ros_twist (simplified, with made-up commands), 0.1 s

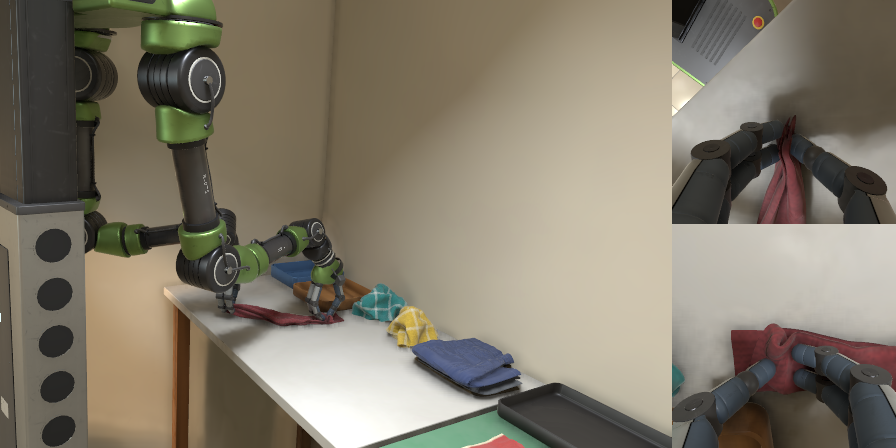R 564 -137 820, 0 0 -100, -98 19 0, 14, tips 0 -16 145, 12 15 147, -12 15 146. L 374 30 829, 0 0 -100, 83 56 0, 3, tips 0 11 146, 12 -8 148, -12 -8 148. Base. Camera -501 -1237 1376, 69 70 -20, 72 -69 6

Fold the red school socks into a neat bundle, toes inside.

right_twist: {linear: {x: 0.000, y: 0.000, z: 0.000}, angular: {x: 0.00, y: 0.00, z: 0.00}}
right_gripper: {position: 0.015}
right_thumb: {thumb_x: 0.000, thumb_y: 0.000, thumb_z: 0.000}
right_index: {index_x: 0.000, index_y: 0.000, index_z: 0.000}
right_middle: {middle_x: 0.000, middle_y: 0.000, middle_z: 0.000}
left_twist: {linear: {x: -0.006, y: 0.012, z: -0.009}, angular: {x: 0.00, y: 0.00, z: 0.00}}
left_gripper: {position: 0.000}
left_thumb: {thumb_x: 0.000, thumb_y: 0.000, thumb_z: 0.000}
left_index: {index_x: 0.000, index_y: 0.000, index_z: 0.000}
left_middle: {middle_x: 0.000, middle_y: 0.000, middle_z: 0.000}
cmd_vel: {linear: {x: 0.000, y: 0.000}, angular: {z: 0.00}}
